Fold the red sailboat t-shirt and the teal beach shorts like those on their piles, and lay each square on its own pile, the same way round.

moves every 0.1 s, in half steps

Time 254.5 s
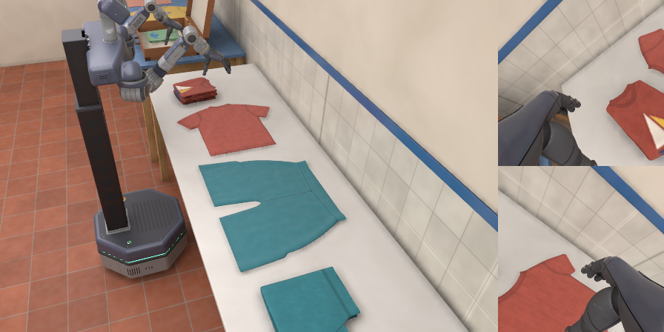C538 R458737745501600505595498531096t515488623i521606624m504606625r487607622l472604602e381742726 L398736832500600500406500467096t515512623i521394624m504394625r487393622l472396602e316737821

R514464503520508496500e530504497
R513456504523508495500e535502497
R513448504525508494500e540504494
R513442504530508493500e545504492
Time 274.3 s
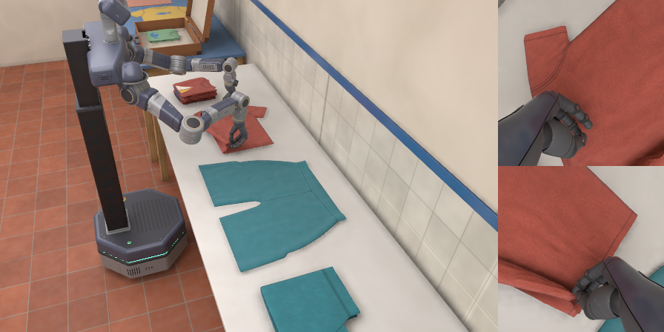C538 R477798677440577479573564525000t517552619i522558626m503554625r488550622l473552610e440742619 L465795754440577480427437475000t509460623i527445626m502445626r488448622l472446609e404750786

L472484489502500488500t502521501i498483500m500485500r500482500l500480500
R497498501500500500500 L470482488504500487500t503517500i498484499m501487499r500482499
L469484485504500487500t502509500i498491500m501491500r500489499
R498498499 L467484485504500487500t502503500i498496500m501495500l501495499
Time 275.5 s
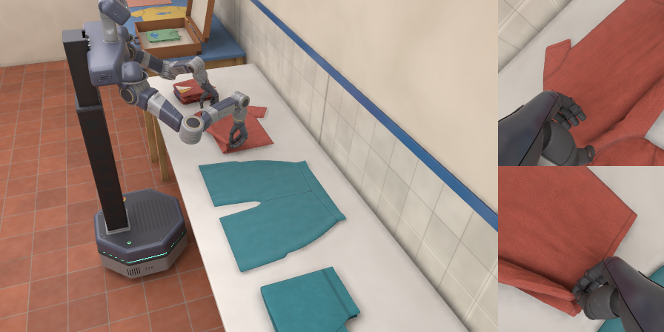C538 R477797677439577479573564525000t517552619i522558626m503554625r488550622l473552610e440741619 L444788743472595490410470469040t514481624i521425625m504426626r487426621l473423609e388762795

L453502478505500485500
L450504479505500485500
L449508477505502485500
L451510477505502485500e480516497
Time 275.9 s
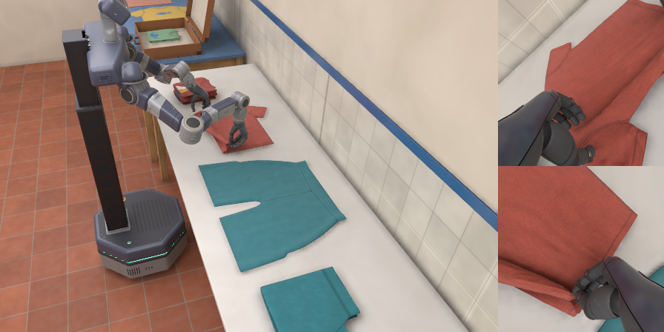C538 R477798677439577479573564525000t517552619i522558626m503554625r488550622l473552610e440742619 L435789739483598494407482468040t514481624i521425625m504426626r487426621l473423609e382768794

L453510478505500485500e484512499
L456510481504500487500
L461512483504500487500
L467514485506500487500
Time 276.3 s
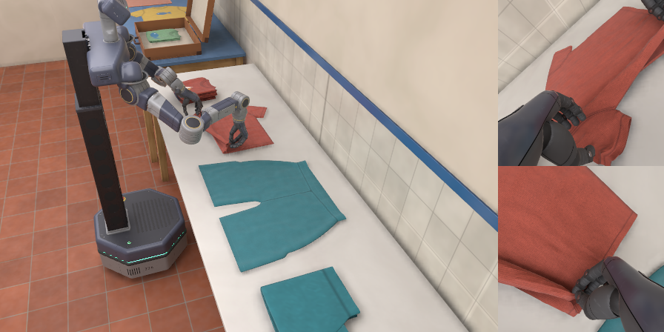C538 R477798677439577479573564525000t517552619i522558626m503554625r488550622l473552610e440742619 L426791734494600497406493468040t514481624i521425625m504426626r487426621l473423609e378771794

L472514489506500489500
L478516491503500491500
L485520493502500494500
L489524496
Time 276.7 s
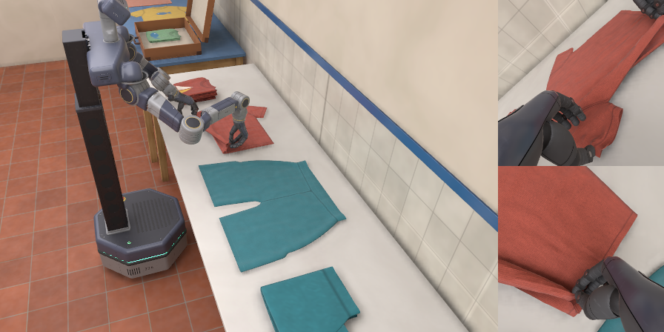C538 R477798677439577479573564525000t517552619i522558626m503554625r488550622l473552610e440742619 L421796732502600501405503468040t514481624i521425625m504426626r487426621l473423609e376773793

L491526497
L494526498
L496518501
L497512501
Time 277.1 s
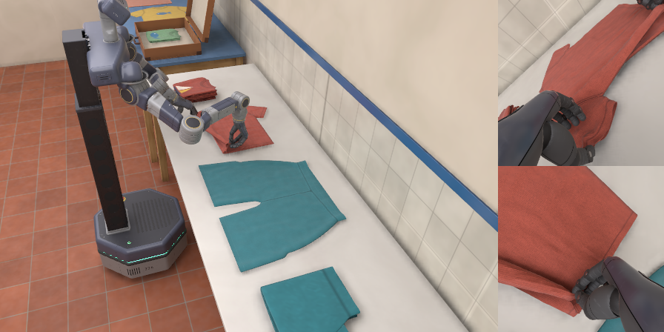C538 R477798677439577479573564525000t517552619i522558626m503554625r488550622l473552610e440742619 L420801731502600501405503468040t514481624i521425625m504426626r487426621l473423609e373774794

L498510499
L498512499
L497512501
L497508501e499494508
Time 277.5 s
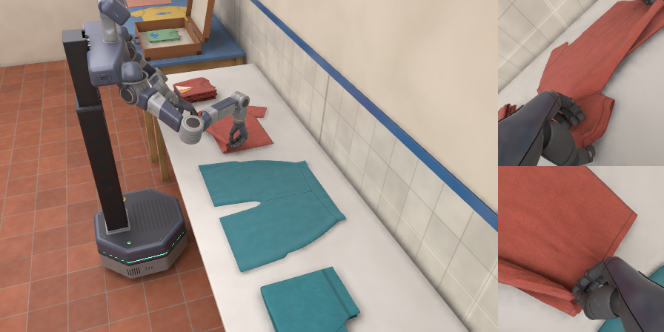C538 R477798677439577479573564525000t517552619i522558626m503554625r488550622l473552610e440742619 L420803731502600501405502468040t514481624i521425625m504426626r487426621l473423609e372774795

Le503494505
L498502499i500501500
hold
L497502501m499499500
Lt501499500
Lt501497500i500502500m500501500r500502500l500502500
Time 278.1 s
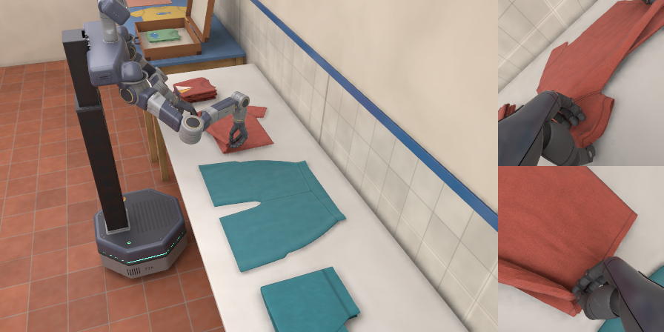C538 R477798677439577479573564525000t517552619i522558626m503554625r488550622l473552610e440741619 L420804731502600501405503468040t514481624i521426625m504426625r487426621l473424609e372773795

Lt501495500i500503500r500506500l500506500
L499502502t501489498i500505499m500503499
Lt501486497i500508498m500505499r500504500l500504500
Li500506499r500503500l500503500
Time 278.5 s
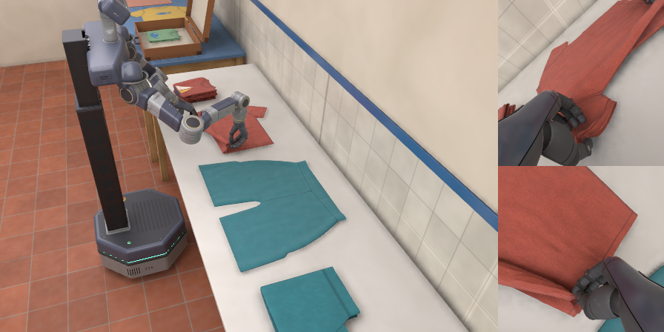C538 R477798677439577479573564525000t517552619i522558626m503554625r488550622l473552610e440741619 L420804731502600501405503468022t516469622i521432624m504430624r488432621l473430609e372773795

L498500499i500504500m500503500r500503500l500503500
Lt500497500i500503500m500503500r500503500l500503500
L500500500t500500501i500502500r500503500l500503500
Lt500500501i500502500m500502500r500503500l500503500
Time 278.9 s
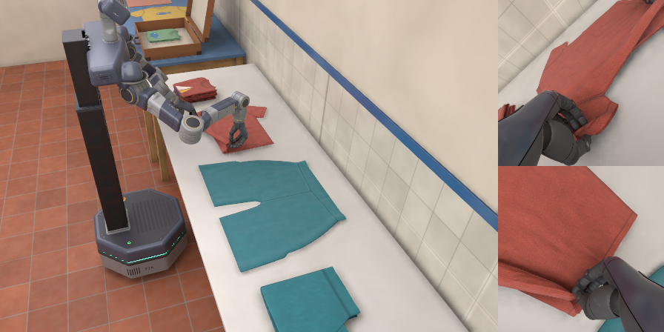C538 R477798677439577479573564525000t517552619i522558626m503554625r488550622l473552610e440741619 L420804731502600501405502468016t516466622i521436624m504434624r488436621l472433610e372773795

L499500502m500502500r500503500l500503500
L499500502t500499500i500502500
L499500502t500497499i500503499m500502500r500502500l500502500
Lt500495499i500504500m500503500
L502500501t500494499i500504500
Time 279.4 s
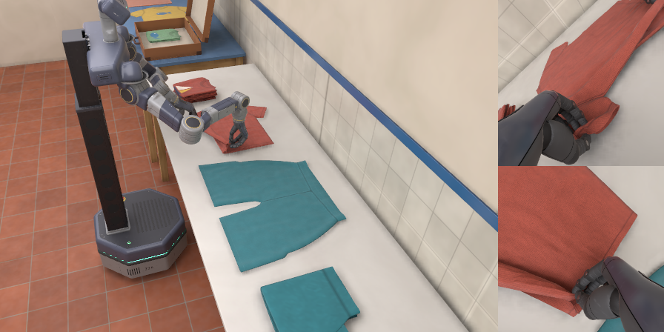C538 R477798677439577479573564525000t517552619i522558626m503554625r488550622l473552610e440741619 L420804732502600501405502468012t516464622i521438624m504436624r488438621l472436610e372773795

Lt500495499m500503500r500502500l500502500
Lt500496499i500503499m500503500r500503500l500503500
L499500502t500496499i500503499m500503500r500503500l500503500
Li500503499
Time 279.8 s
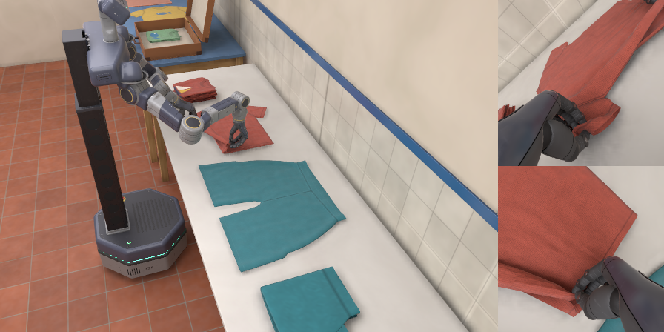C538 R477798677439577479573564525000t517552619i522558626m503554625r488550622l473552610e440741619 L421804732502600501405502468003t516459621i521442624m504440624r488442621l472439610e372773795

L499500502i500503500m500502500r500502500l500502500
Lt500497499i500504499
L500500500t500496499m500502500
L502500501i499504499r500501500l500501500
Lt500495499r500501500
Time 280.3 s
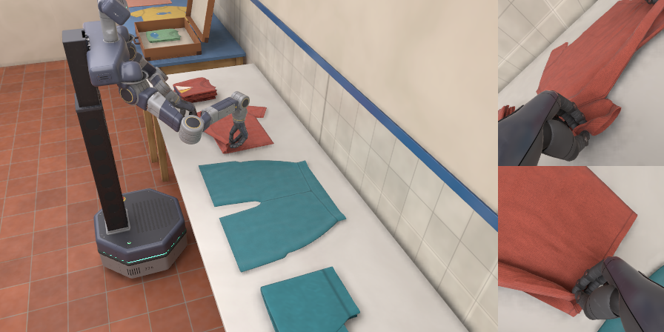C538 R477798677439577479573564525000t517552619i522558626m503554625r488550622l473552610e440741619 L422804732502600501405502468001t516459621i521442624m504442624r488444621l472442610e373773795

L499500502m500501500r500502500l500502500
Li500505499m500502500
L499500502t501494498
Li500506498r500501500
Lt501493498m500502499r500501500l500501500
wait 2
Li500506498r500501500
Ll501501500
Lm500502499
hold
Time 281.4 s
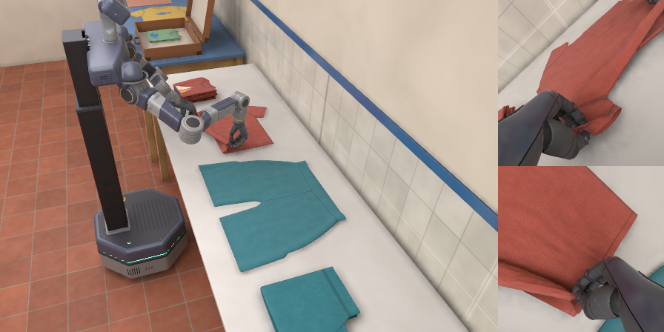C538 R477798677439577479573564525000t517552619i522558626m503554625r488550622l473552610e440741619 L422804732502600501405502468000t516458622i521442625m504444624r488447621l473445610e372773796

hold
L500500500
L501494503
L501486503
L501480503i499507498
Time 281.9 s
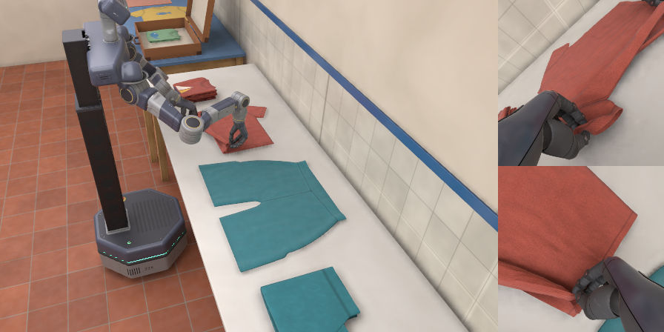C538 R477798677439577479573564525000t517552619i522558626m503554625r488550622l473552610e440741619 L422803732502600501405502468000t516458622i521442625m504444624r488447621l473445610e373773795

L503478505
L503476505
L503476505t500492498
L503478505t500492497
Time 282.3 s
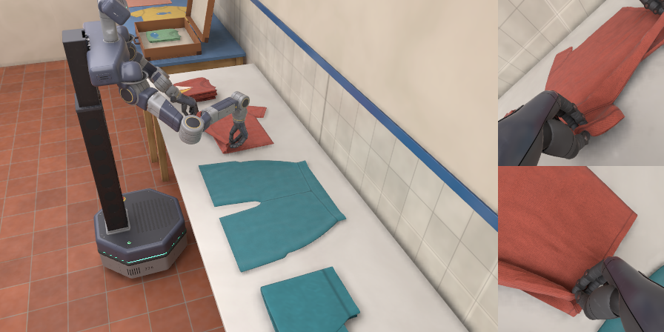C538 R477798677439577479573564525000t517552619i522558626m503554625r488550622l473552610e440741619 L424797734502600501405502468000t516458623i521442625m504444624r488447621l473445610e374772795

L501484503m500503500r500501500
L500490500i500508498l500501500
hold
Lt501491497
L497500501i499508497m501503499r500501500l500501500
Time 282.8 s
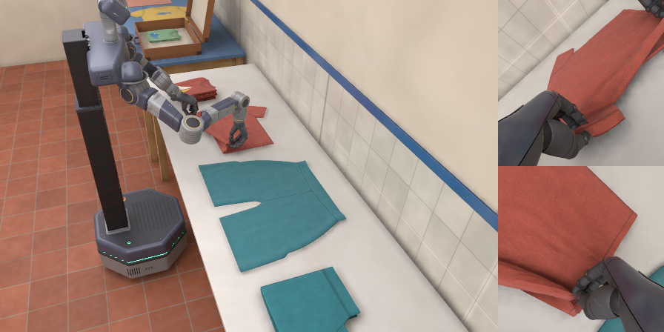C538 R477798677439577479573564525000t517552619i522558626m503554625r488550622l473552610e440741619 L424795734502600501405502468000t516459623i521443625m504445625r488448621l473446610e375772795

hold
hold
hold
L501488504497500501500
L503476509496500505500e511490504
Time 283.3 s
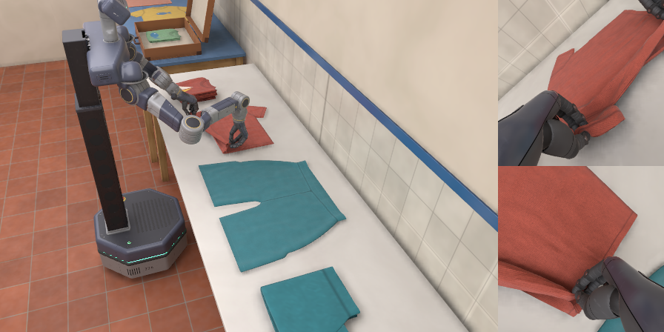C538 R477798677439577479573564525000t517552619i522558626m503554625r488550622l473552610e440741619 L424794734501600500405501468000t516459623i521443625m504445625r488449621l473447610e375772795

L506470513497500508500
L511470512497500509500
L515470513496500511500
L516470514496500511500
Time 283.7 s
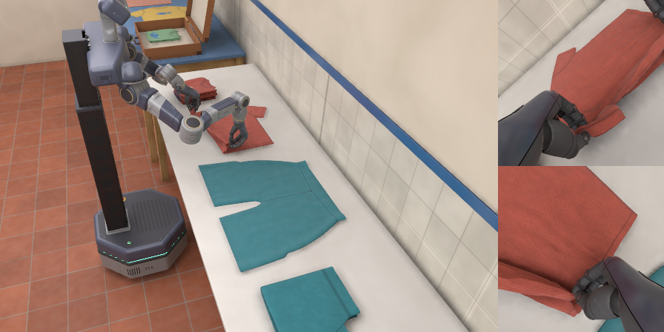C538 R477798677439577479573564525000t517552619i522558626m503554625r488550622l473552610e440742619 L427787737493600497406493468000t516459623i521443625m504445625r488449621l473447610e379769795

L518470516496500511500
L520472517496500511500
L526474517496500513500e527466513
L532476517495500515500e533452522
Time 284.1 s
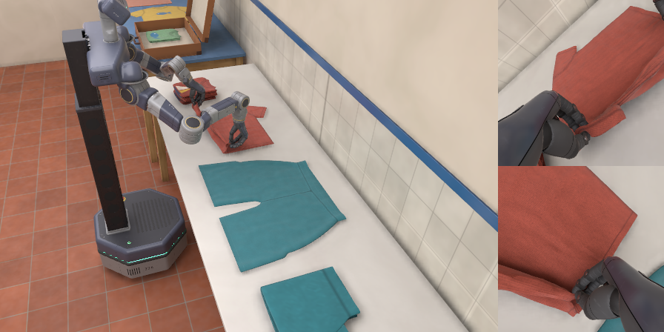C538 R477797677439577479573564525000t517552619i522558626m503554625r488550622l473552610e440741619 L432781740483598494407482468000t516459623i521443625m504445625r488449621l473447610e384764796

L538478519495500515500e530448523
L542480520495500515500e527448522
L544484519493500515500e525448519
L542492518493500515500e523452514
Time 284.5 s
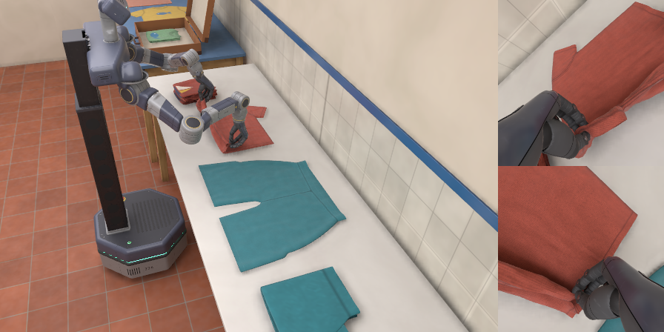C538 R477798677439577479573564525000t517552619i522558626m503554625r488550622l473552610e440741619 L441778744471595490410470469000t516459623i521443625m504445625r488449621l473447610e391753801

L544500521495500515500e520468504
L546506520494500517500e519480494
L545512517494500517500
L542516518494500517500
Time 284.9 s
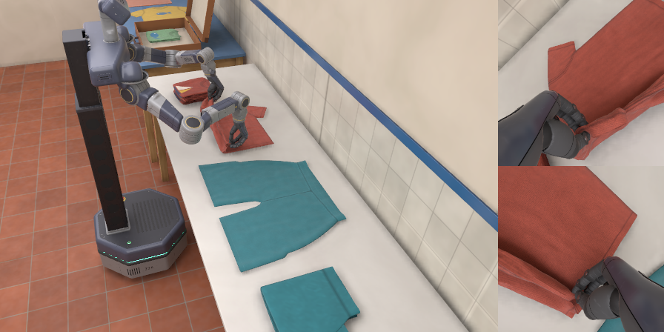C538 R477797677440577479573564525000t517552619i522558626m503554625r488550622l473552610e440741619 L450779748460591487414458471000t516459623i521443625m504445625r488449621l473447610e395747800

L539518517494500517500
L537520515495500515500
L532522513496500511500
L528524511495500509500
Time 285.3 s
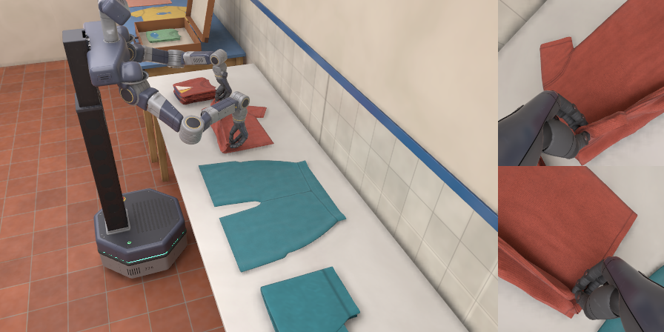C538 R477798677439577479573564525000t517552619i522558626m503554625r488550622l473552610e440742619 L459784751449584483420446473000t516459623i521443625m504445625r488449621l473447610e400745796

L526526511495498509500
L522526509497498509500
L518528508497500509500
L516528508497500508500
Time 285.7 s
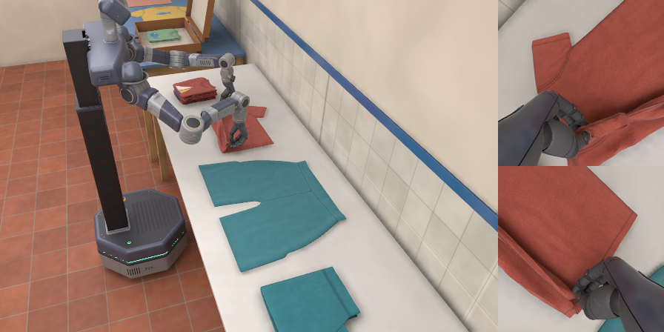C538 R477798677439577479573564525000t517552619i522558626m503554625r488550622l473552610e440742619 L464790753442579480425439474000t516459623i521443625m504445625r488449621l473447610e403745791

L515526505498500506500
L511522504498500506500t501490496
L505514504
L499504502
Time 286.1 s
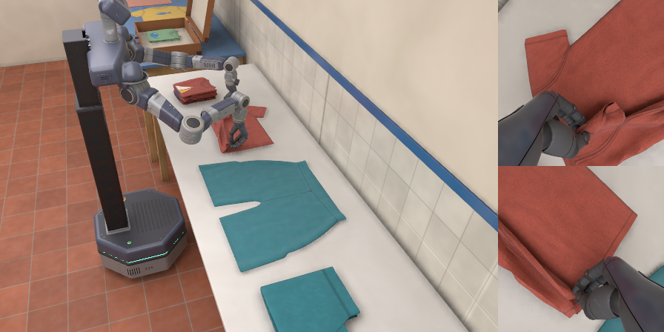C538 R477798677439577479573564525000t517552619i522558626m503554625r488550622l473552610e440742619 L467794754439577479427436475000t516459623i521443625m504445625r488449621l473447610e405744788

hold
hold
hold
hold
R501500503 L496502501
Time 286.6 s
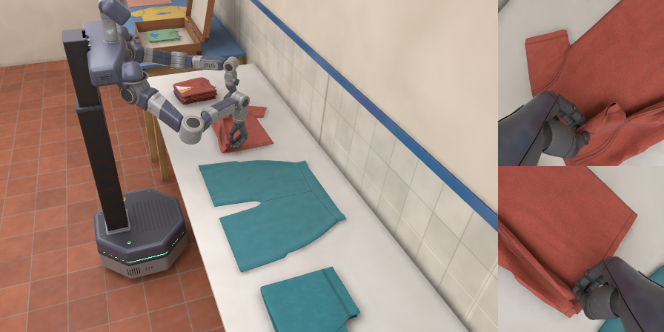C538 R477798677439577479573564525000t517552619i522558626m503554625r488550622l473552610e440742619 L467794754440577479427436475000t516459623i521443625m504445625r488449621l473447610e405745788

R504502501 L494504498
R506502502 L492508497
R505502504 L492508499
R507502504 L492508499
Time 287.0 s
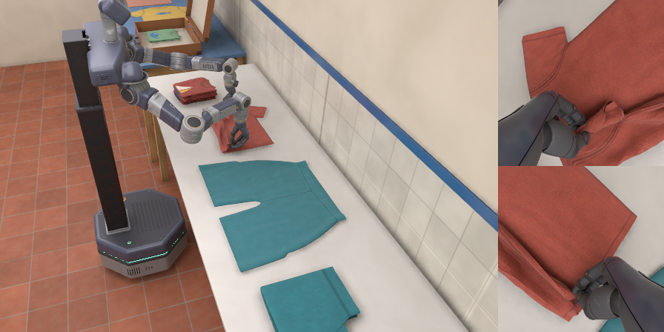C538 R479798677439577479573564525000t517552619i522558626m503554625r488550622l473552610e441742620 L465796753440577479427436475000t516459623i521443625m504445625r488449621l473447610e405746788

R508502503 L492510499
R508502503 L492510499e502500501
R506502502 L492508497e502498501
R506502502 L494506498
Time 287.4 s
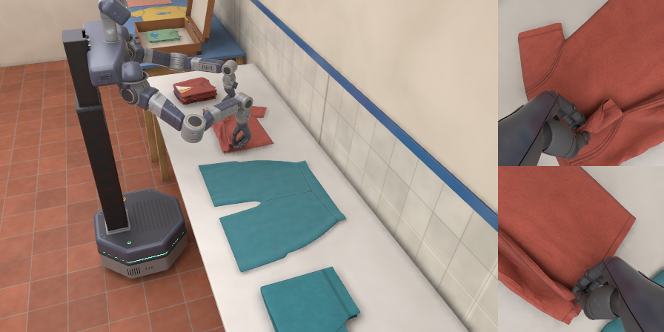C538 R481799678439577479573564525000t517552619i522558626m503554625r488550622l473552610e442742622 L464798753440577479427436475000t516459623i521443625m504445625r488449621l473447610e404747789

R504502501 L494506500
L496504501
hold
hold
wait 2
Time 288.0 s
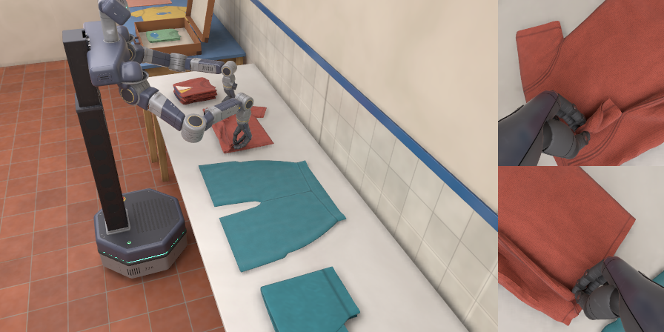C538 R481800678439577479573564525000t517552619i522558626m503554625r488550622l473552610e442742622 L464799753440577479427436475000t516459623i521443625m504445625r488449621l473447610e403747789

R499498502501500498500t502515491i498482492m501494496r500502500l500502500 L497498501t500493498i500506498m500501499r500498500l499498500
Rt500497500i499494497m501502499r500508500l500506500 L497496501501500498500t500502500i500499499m500495500r500492501l499492500
R500496500501500496500t498480504i498505499m501510500r500516501l499511500 L499496502501500496500t499511501i500493500m500490500r500490500l500488500
Rt498475505i498508499m500511501r500512500l500510500 L499498502501500496500t499513501i500491500m500490500r500488500
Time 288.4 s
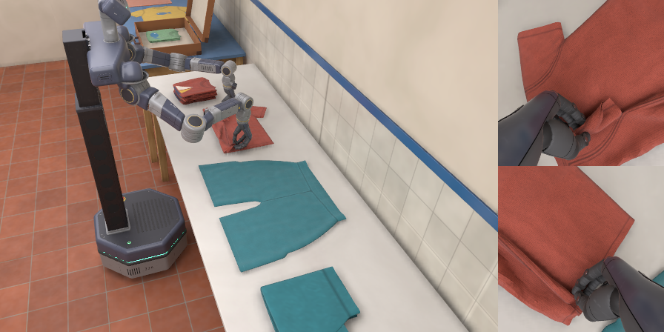C538 R482799678441578480574563525000t516548620i522557625m504558624r488558622l472558610e441742622 L464799753441578479426437475006t515462623i521441625m504440625r488442622l472440610e403747789

R499498502501500496500t498477505m500510501r500508500 L499498502501500496500t500511501l501493500
R499498502t500490502i499504501m500504501l500507500 Lt500505501m500498501r500495500l500496500
R499496502501500498500t500498500l500505500 L498498499501500498500
R500496500501500496500m500499500 L498498499501500496500
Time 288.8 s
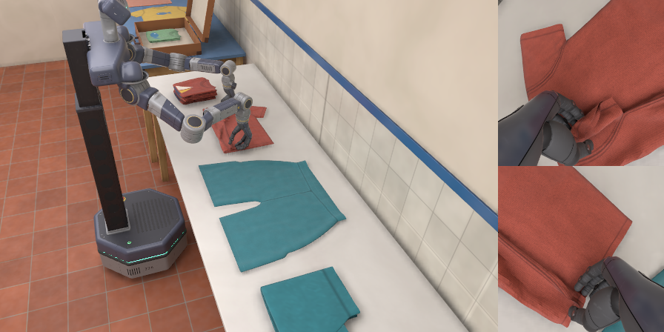C538 R482799678442579480575561526024t515527625i521566626m504567626r488566622l472567610e441742621 L465799753442579480425439474024t515473625i521434625m504434626r488434622l472432610e403747790

R500498500t500500499i500501500m500500499r500502500l500502500 L501498503i500499500m500499500r500499500l500498500
R507498504502500494500t500499500 L509496505502500494500
R518498508503500492500t500498500i500502499m500502500r500502500l500502500 L519496506503500491500t500502499i500498500m500498499r500498500l500498500
R526496511503500491500 L524496510504500489500t500502500m500498500
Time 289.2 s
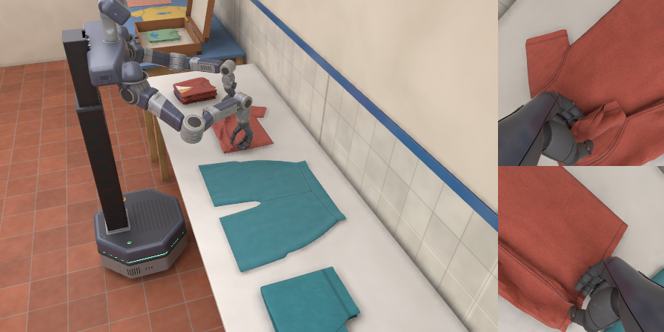C538 R485799679445582482577558527025t515527624i521567625m504567625r488568622l472570610e441742621 L467799754446582481423443473025t515473625i521433625m504433625r488433622l472431610e403747790

R528496511504500489500t500497500i500503500m500503500r500502500l500503500 L528496511504500489500t500503500i500498500m500497500r500497500l500497500
R528494511504500487500m500502500 L526494511504500487500
R526494511505500485500t500498500i500502500m500502500r500502500 L523492508505500485500t500502500i500498500m500498500r500498500
R521494507506500483500e499496496 L518490508505500485500
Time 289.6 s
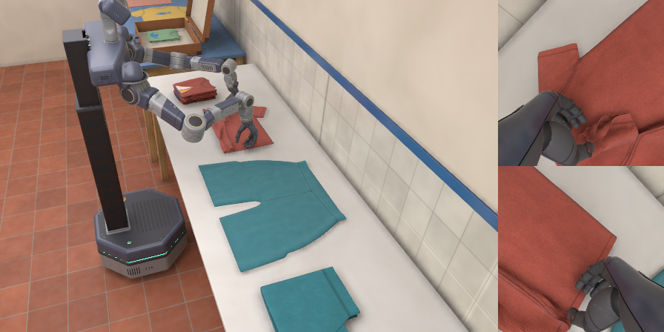C538 R491799681452586484582551528030t515524624i521569625m504569625r488569622l472572610e442742623 L473798756453587484418450472030t515476625i521431625m504430625r488430622l472428610e403746790

R515492507506500483500t500499500i500501500m500501500r500502500l500501500 L516490508506500483500i500498500m500499500r500499500l500499500
R515486507506500483500i500501500m500501500 L515488507506500483500t500501500i500499500r500499500
R513484506506500483500t500498500i500502500m500501500l500502500 L511484506506500483500t500502500i500499500m500499500r500499500l500498500
R511482504506500483500m500501500 L511482506506500483500r500499500
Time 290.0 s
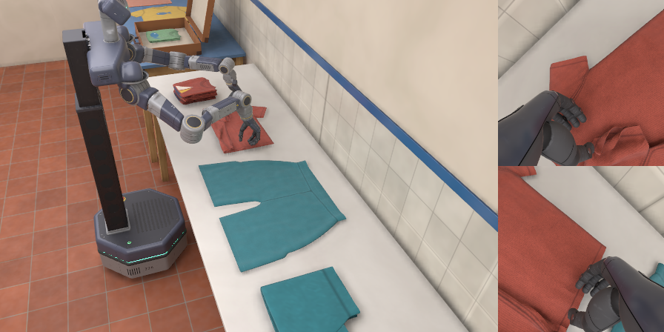C538 R496797683465593488588537530033t515523624i521571625m504571625r487572622l472573610e440741620 L478795758466593488412464470033t515477624i521429625m504429625r487429622l472427610e402746792

R509480505506500483500m500501500r500501500 L509480505506500483500i500499500m500499500r500499500e496494513
R507476504506502483500m500501500 L507478504506500483500r500499500
R505474504506500483500t500499500i500501500m500501500l500501500 L505476504505500485500t500501500i500499500m500499500r500499500l500499500
R504474501505500485500 L502478501504500487500
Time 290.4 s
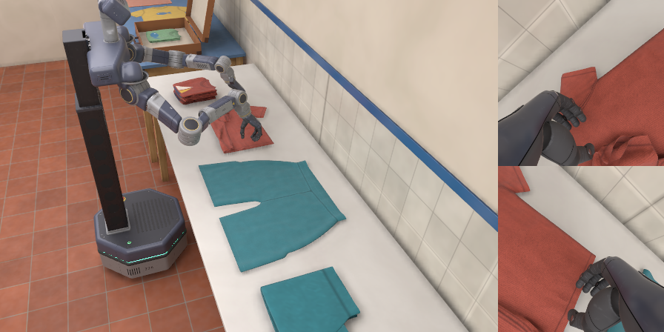C538 R499792684478597492592524532035t515522624i521572625m504572625r487572622l472575610e438742616 L481791759477597492408476468035t515478624i521428625m504428625r487427622l472426610e400745795

R502474501504500487500m500501500r500501499 L502478501504500487500i500499500m500499500r500499500
R497476501504500489500e494494487 L500480500503500486500
R497480501503500491500r500501500e495494490 L497482501501500490500
R497488501502500494500e497498495 L495488503502500494500
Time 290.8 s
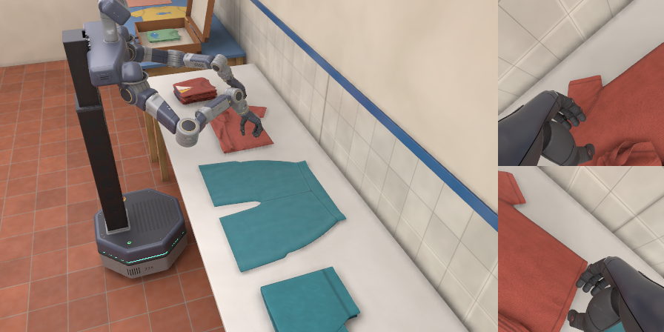C538 R499787684486599495594514532036t514521624i521573625m504573625r487573621l472575610e437741614 L482787759486599495406485468037t515479624i521427625m504427625r487426622l472425610e399746797

L497496501
hold
hold
L485498493499500502500
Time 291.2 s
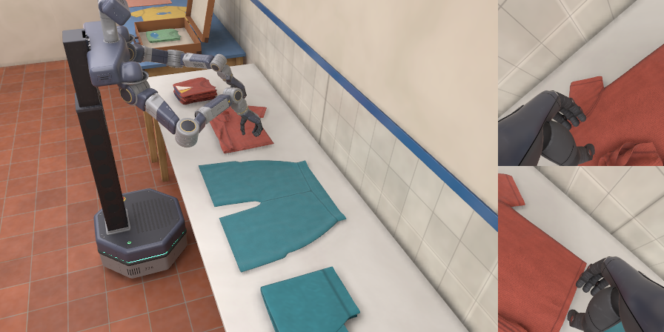C538 R500787684487599495594514532036t514521624i521573625m504573625r487574622l472575610e436741613 L482787759487599495406486468037t514479624i521427625m504427625r487426622l472425610e399746797

L473500487499500504500
L468502483498500506500
L464504482498500506500
L462504481498500506500e494504504
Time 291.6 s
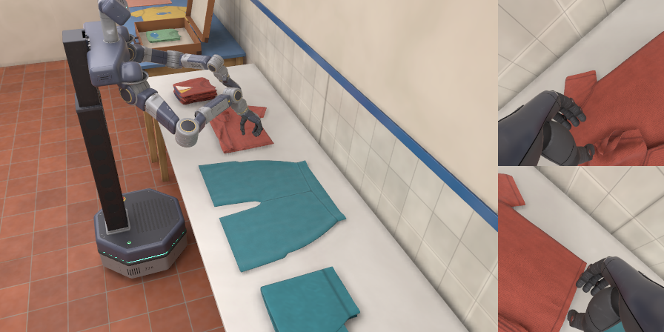C538 R499787684487599495594514532036t514521624i521573625m504573625r487574622l472575610e436741613 L475787755484599494407483468037t514479624i521427625m504427625r487426622l472425610e397748798

L460506480498500506500
L460510480498500506500
L460512480497500508500
L462514481497500508500
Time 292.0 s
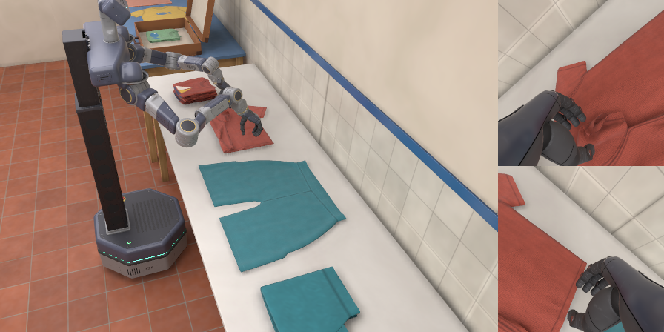C538 R499787684487599495594514532036t514521624i521573625m504573625r487574622l472575610e436741613 L467789751479598493408478468037t514479624i521427625m504427625r487426622l472425610e395750798

L462514481497500508500
L463520484
L465524486e486514504
L474526489
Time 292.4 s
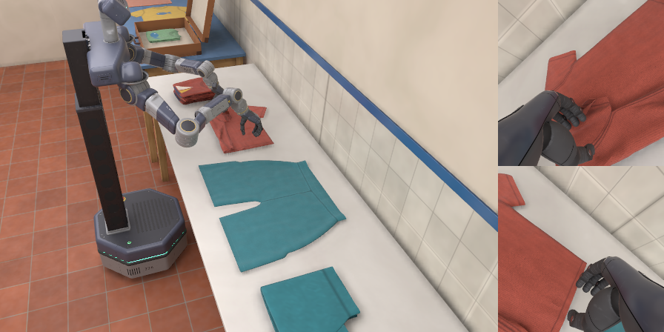C538 R499787684487599495594514532036t514521624i521573625m504573625r487574622l472575610e436741613 L459794747476597492409475468037t514479624i521427625m504427625r487426622l472425610e393753798

L485526495
L498528499
L511524506
L518514508
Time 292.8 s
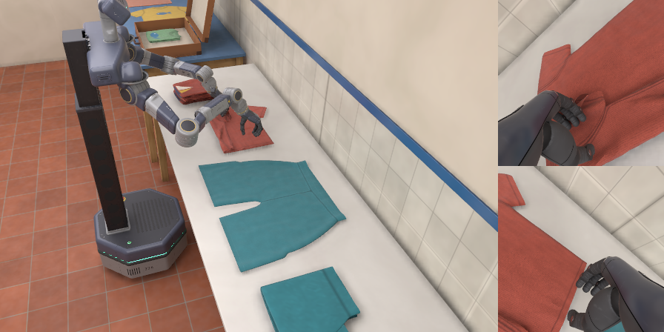C538 R499787684487599495594514532036t514521624i521573625m504573625r487574622l472575610e436741613 L459800746476597492409475468037t514479624i521427625m504427625r487426622l472425610e391756798

L518504508
L521498507
L521498507
L520500509
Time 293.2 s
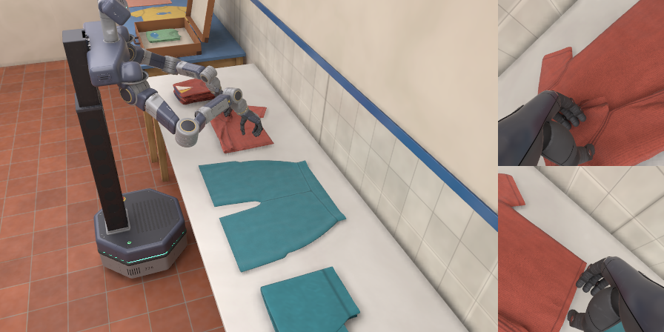C538 R499787684487599495594514532036t514521624i521573625m504573625r487574622l472575610e436741613 L463801748476597492409474468037t514479624i521427625m504427625r487426622l472425610e393755797

L520500509
L520498509
L520498509
L520500509
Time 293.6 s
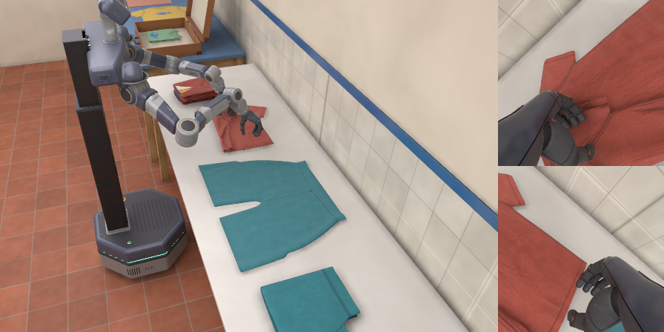C538 R499787684487599495594514532036t514521624i521573625m504573625r487574622l472575610e436741613 L468801750476597492409474468037t514479624i521427625m504427625r487426622l472425610e395754795

L521500507e512486496
L520498509
L520498509500500500500
R501502503501500498500 L520500509
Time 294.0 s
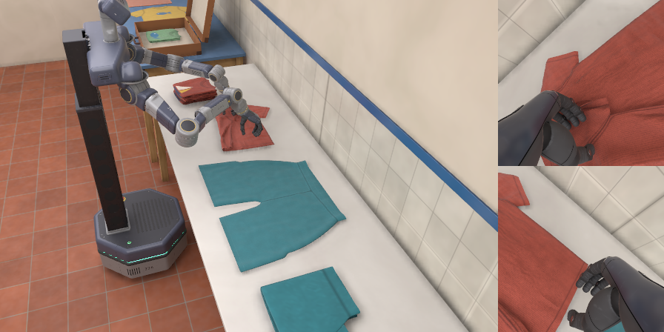C538 R499787684487599495594514532036t514521624i521573625m504573625r487574622l472575610e436741613 L473801751476597492409474468037t514479624i521427625m504427625r487426622l472425610e398751794

R505504504 L520500509
R509504505501500496500 L520500509
R510504508 L521498507
R510506508501500496500 L522490509501500496500
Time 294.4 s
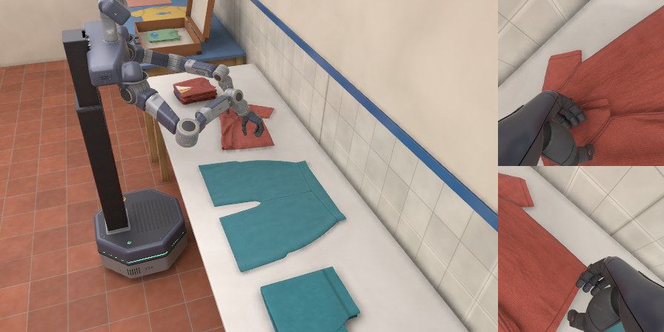C538 R502788685489599496594512532036t514521624i521573625m504573625r487574622l472575610e437742614 L479801753476597492409474468036t514479624i521427625m504427625r487426622l472425610e400750792

R512506508502500494500 L523484512503500492500
R512506508502500494500 L527478513503500491500
R512506508502500494500t501501500r500499500 L531478515504500489500
R512508508502500494500t501500500m500499500 L535482516504500487500
